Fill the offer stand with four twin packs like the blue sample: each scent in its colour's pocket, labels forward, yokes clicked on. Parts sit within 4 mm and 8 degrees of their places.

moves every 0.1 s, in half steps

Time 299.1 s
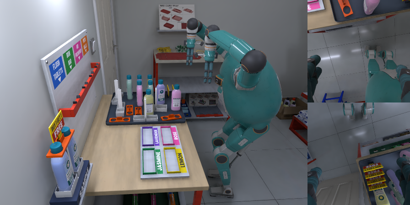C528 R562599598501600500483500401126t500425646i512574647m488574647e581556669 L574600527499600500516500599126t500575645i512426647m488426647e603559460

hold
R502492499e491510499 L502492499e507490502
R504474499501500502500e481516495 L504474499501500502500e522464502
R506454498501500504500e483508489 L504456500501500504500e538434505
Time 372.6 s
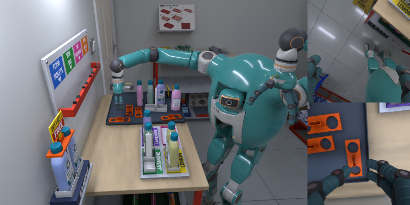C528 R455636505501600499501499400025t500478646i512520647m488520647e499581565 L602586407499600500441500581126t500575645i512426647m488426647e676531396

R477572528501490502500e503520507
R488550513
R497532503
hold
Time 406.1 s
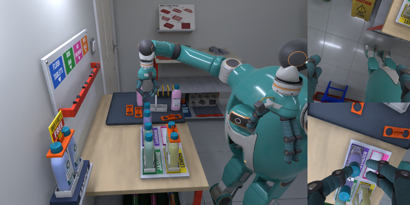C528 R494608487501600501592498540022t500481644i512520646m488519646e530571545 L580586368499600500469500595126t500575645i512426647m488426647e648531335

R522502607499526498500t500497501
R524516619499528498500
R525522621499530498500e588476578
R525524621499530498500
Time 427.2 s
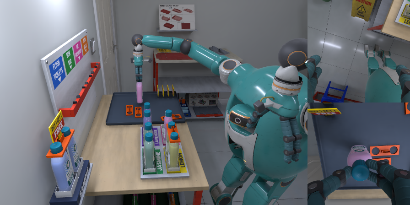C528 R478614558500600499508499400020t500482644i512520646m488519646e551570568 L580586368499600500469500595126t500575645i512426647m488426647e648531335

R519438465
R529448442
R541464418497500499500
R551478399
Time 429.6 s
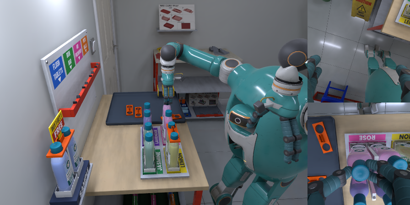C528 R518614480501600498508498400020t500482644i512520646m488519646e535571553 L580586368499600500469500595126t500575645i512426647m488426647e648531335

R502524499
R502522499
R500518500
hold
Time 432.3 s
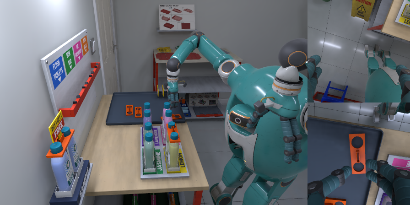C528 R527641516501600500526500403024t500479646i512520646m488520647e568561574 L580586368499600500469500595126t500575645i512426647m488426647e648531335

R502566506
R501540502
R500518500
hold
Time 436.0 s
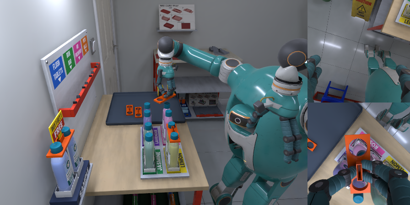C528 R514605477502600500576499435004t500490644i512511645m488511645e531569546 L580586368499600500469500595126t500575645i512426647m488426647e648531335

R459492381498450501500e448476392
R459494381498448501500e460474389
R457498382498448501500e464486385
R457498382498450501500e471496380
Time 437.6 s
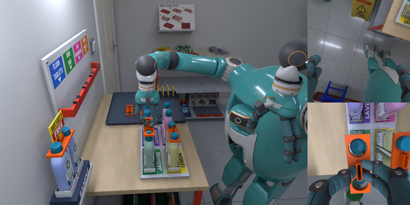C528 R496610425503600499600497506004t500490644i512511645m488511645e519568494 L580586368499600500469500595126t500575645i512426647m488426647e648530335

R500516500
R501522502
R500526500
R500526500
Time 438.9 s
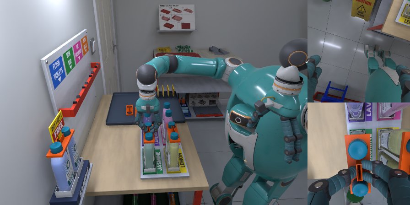C528 R496618425502600499600498505003t500491644i512511645m488511645e518573495 L581586368499600500469500595126t500575645i512426647m488426647e648530335

R498532501
R500532500
R500530500
R500520500
R500508500
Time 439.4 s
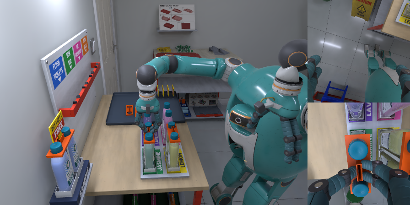C528 R496618425502600499600498505003t500491643i512511645m488511645e518573495 L581586368500600500469500595126t500575645i512426647m488426647e648530335

R500496500
R501486502e502486499
R501484502e503484501
hold
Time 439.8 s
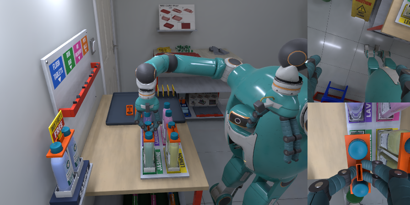C528 R496616425503600500600497505004t500491644i512511645m488511645e518572495 L580585368499600500469500595126t500575645i512426647m488426647e648531335

hold
hold
R499504498
R501510497502500499500t500515492i500488495m500488495
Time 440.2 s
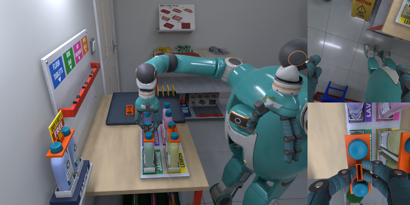C528 R496617425503600500600497505004t500491644i512511645m488511645e518572495 L580585368499600500469500595126t500575645i512426647m488426647e648531335

R502508499t500505498i500496499m500496499
Rt500499500i500501500m500501500
Rt500498500i500502500m500502500
hold
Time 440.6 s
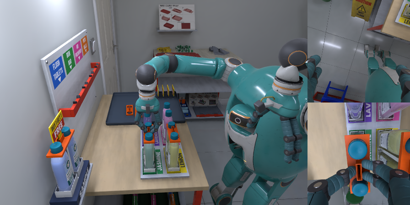C528 R496617425503600500600497505009t500488644i512513646m488513646e518572495 L581586368499600500469500595126t500575645i512426647m488426647e648531335

hold
R500500500t500498500i500503500m500503500
R500486500t500493500i500505500m500505500
R501470502500502500500m500504501
R499460513500512500500t500494501i500505501m500504501
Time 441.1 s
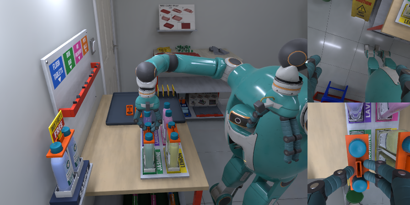C528 R496614425503600500600497505018t500482644i512517646m488517646e518570494 L580586368499600500469500595126t500575645i512426647m488426647e648531335

R495458532500526500500m500503501
R490464557500546500500t500498501
R485478579500564500500m500502500
R485490589500574500500t500499500e506490583
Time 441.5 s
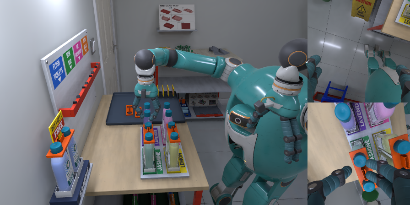C528 R495607434503600500598497479023t500479645i512520647m488519647e519567505 L581586368499600500469500595126t500575645i512426647m488426647e648531335

R485496594500578500500e511490586
R485502596500580500500e516494586
R485506596500580500500e519498583
R485508594500580500500e521500578
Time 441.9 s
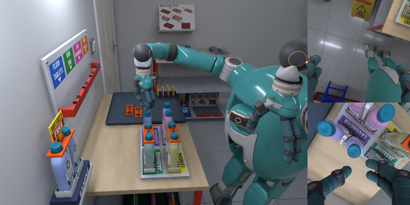C528 R491607457502600498564498423024t500479645i512520647m488520646e522566524 L581586368499600500469500595126t500575645i512426647m488426647e648530335

R485508594500580500500e526498574
R485508594502578499500e528498568
R485508594502578499500e531496565
R485514594502580499500
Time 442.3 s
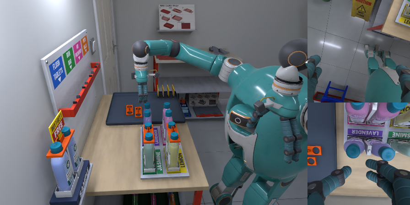C528 R488608475501600498517498401025t500479645i512520647m488520646e528565539 L581586368499600500469500595126t500575645i512426647m488426647e648531335

R483510594500580500500
R483514596500578500500
R485522596500578500500
R485528594502580499500
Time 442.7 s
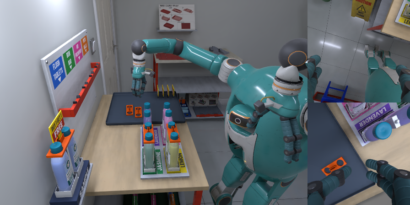C528 R484611496500600498458498409025t500479645i512520647m488520646e536566552 L581586368499600500469500595126t500575645i512426647m488426647e648531335

R485534594502580499500
R485546594500578500500e533502536
R484558592500578500500
R485576585500572500500
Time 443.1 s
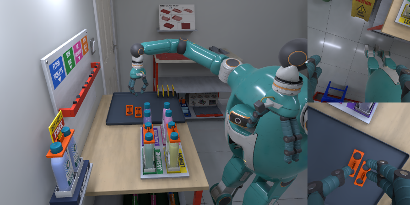C528 R480620516500600498414499449025t500479645i512520647m488520646e542567560 L580586368499600500469500595126t500575645i512426647m488426647e648531335

R488594573502562499500
R490598553502544499500
R495594532500526500500
R497572514501512502500
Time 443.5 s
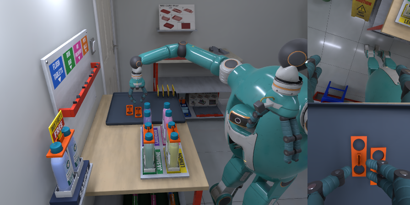C528 R477642531501600499401500490025t500479645i512520647m488520646e544573562 L580586368499600500469500595126t500575645i512426647m488426647e648531335

R500544504501504502500
R500520500
hold
hold
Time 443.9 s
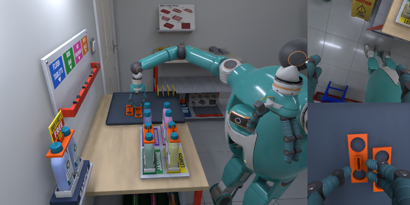C528 R477649531500600499400500492025t500479645i512520647m488520646e543575563 L581586368499600500469500595126t500575645i512426647m488426647e648531335

hold
R500508500
R502520499t500504500i500497500m500496500
R502528499t500505499i500496499m500496499
R500528500t500503500i500497500m500497500
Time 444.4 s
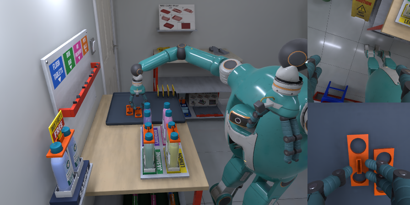C528 R477652531500600499400500491020t500481645i512518647m488518646e543576562 L580586368499600500469500595126t500575645i512426647m488426647e648531335

R498526501t500504500i500495500m500496500
R499522498
Rt500504500i500495500m500496500e497498497
R500504500t500504500i500496500m500496500
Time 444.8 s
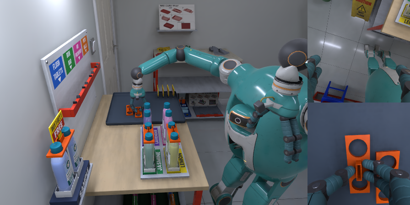C528 R477657531500600499400500491012t500485645i512514647m488515646e542578562 L580586368499600500469500595126t500575645i512426647m488426647e648531335

Rt500503499i500497499m500498499
Rt500511496i500491497m500491497
Rt500518491i500485493m500486494
Rt500520489i500483492m500484493
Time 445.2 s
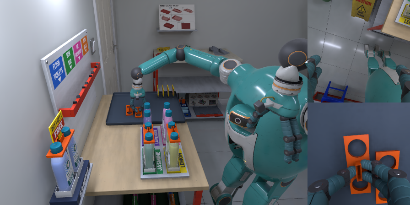C528 R477657531500600499400500491004t500489644i512510646m488511646e542577562 L580586368499600500469500595126t500575645i512426647m488426647e648531335

Rt500520489m500484493
hold
Rt500519490
hold
R500496500
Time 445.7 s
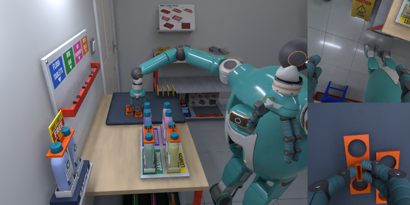C528 R477657531500600499400500491003t500490644i512510646m488511645e542577562 L580586368499600500469500595126t500575645i512426647m488426647e648531335

R500484500
R500466500
R500436500
R501406497
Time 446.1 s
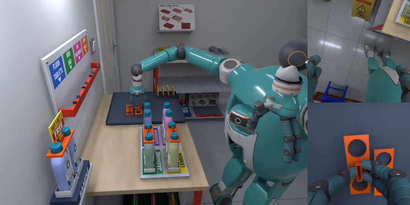C528 R477649531500600499400500491003t500490644i512510646m488511645e543575562 L580586368499600500469500595126t500575645i512426647m488426647e648531335

R504386483
R510380464
R516388440
R520402417500502500500e485472478
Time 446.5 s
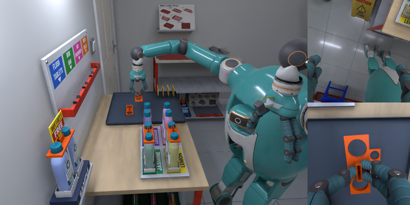C528 R479624524499600499400499491003t500490644i512510646m488511645e544568562 L581586368499600500469500595126t500575645i512426647m488426647e648531335

R523418399e474472467
R528432389
R529448382500502500500
R528454378
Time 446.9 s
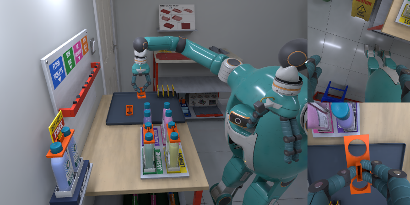C528 R485608500499600499400499492003t500490644i512510646m488511645e538563553 L580586368499600500469500595126t500575645i512426647m488426647e648531335

R530466377500502500500
R531476379e458486430
R525496398500502500500e468488439
R518514424
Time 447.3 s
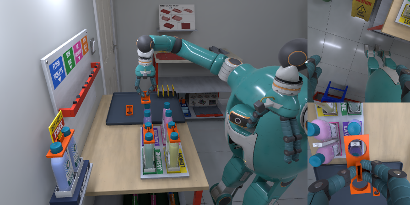C528 R492603475499600500400499494003t500490644i512510646m488511645e529561539 L580586368499600500469500595126t500575645i512426647m488426647e648530335

R511526455
R505528479
R502518493498500501500
hold
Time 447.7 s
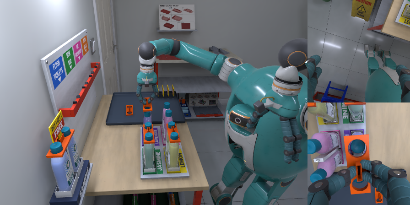C528 R494608469499600500400499494003t500490644i512510646m488511645e527562535 L580586368499600500469500595126t500575645i512426647m488426647e648530335

hold
R501506502498504501500
R501512502499508503500
R500514500499508503500
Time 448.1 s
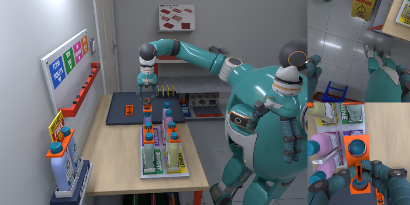C528 R494609469498600499400498496003t500490644i512510646m488511645e527563536 L581586368499600500469500595126t500575645i512426647m488426647e648530335

R500514500
R500520500
R500526500
R500528500500498500500
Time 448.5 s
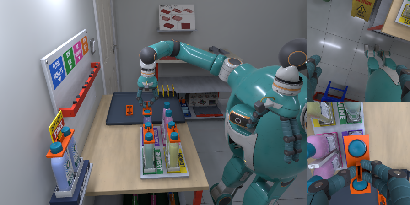C528 R494614469497600499400497499003t500490644i512510646m488511645e527565537 L581586368499600500469500595126t500575645i512426647m488426647e648530335

R502524499500496500500
R502516499
hold
hold
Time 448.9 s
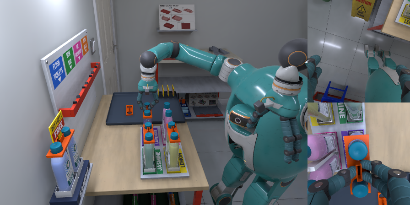C528 R494618469497600499400497497003t500490644i512510646m488510645e527566537 L580586368499600500469500595126t500575645i512426647m488426647e648530335

hold
R500506500
R500512500
R500518500
R498524501
R498528501
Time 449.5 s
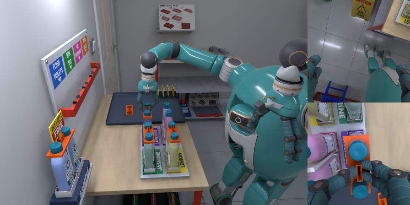C528 R494618469497600498400497497003t500490644i512510646m488511645e527566537 L581586368499600500469500595126t500575645i512426647m488426647e648530335

R500530500
hold
hold
R498520501
R498508501
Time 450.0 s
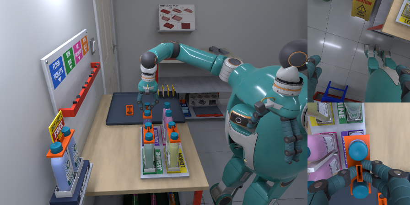C528 R494618469497600499400497497003t500490643i512510645m488511645e527567537 L581586368500600500469500595126t500575645i512426647m488426647e648530335

R500496500
R500486500
R500484500
hold
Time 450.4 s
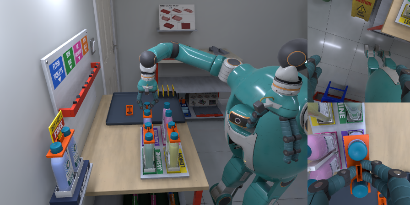C528 R494617469498600499400498497004t500490644i512510646m488511645e526566537 L580586368499600500469500595126t500575645i512426647m488426647e648531335

hold
hold
R500504500501498502500
R502510499t500515492i500488495m500488495
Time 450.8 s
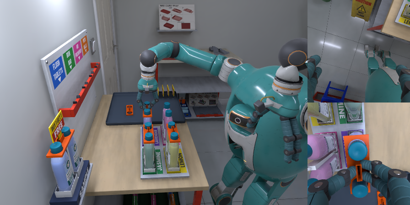C528 R494617469497600499400497497004t500490644i512510646m488510645e527566537 L580585368499600500469500595126t500575645i512426647m488426647e648530335

Rt500505498i500496499m500496499
Rt500499500i500501500m500501500
Rt500498500i500502500m500502500
R501500497502500499500
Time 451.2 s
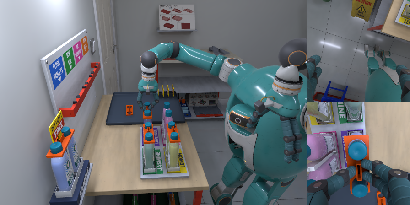C528 R494617469496600499400496496008t500487645i512512646m488512646e527566537 L581585368499600500469500595126t500575645i512426647m488426647e648530335

hold
R500500500t500497500i500503500m500503500
R501488502t500494500i500506500m500505500
R499474503t500495501i500505500e504482500
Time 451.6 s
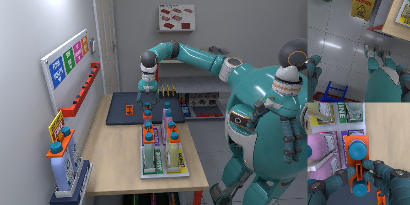C528 R494616469496600500400496496013t500485644i512515646m488515646e527566537 L580586368499600500469500595126t500575645i512426647m488426647e648530335

R497462508t500495501i500505500m500505500
R491460521t500496501
R481470546500498500500m500503501
R469488570
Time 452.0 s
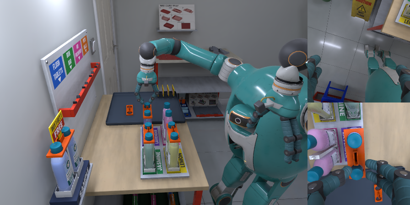C528 R493609472496600500400496496022t500480645i512519646m488519646e529562539 L581586368499600500469500595126t500575645i512426647m488426647e648531335

R459508593499498498500i500501500
R454520608499496498500
R451530613501496497500
R452534610501496497500
